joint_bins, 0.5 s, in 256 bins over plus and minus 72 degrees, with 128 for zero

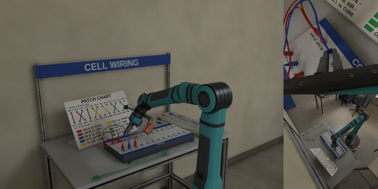R joints 5 -9 118 36 62 97, 603 72 88, 25 50 -83, 89 -45 0, 11. Camera -681 878 694, 79 -57 -24, -59 -81 -2

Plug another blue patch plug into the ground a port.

128 129 129 128 127 127 0
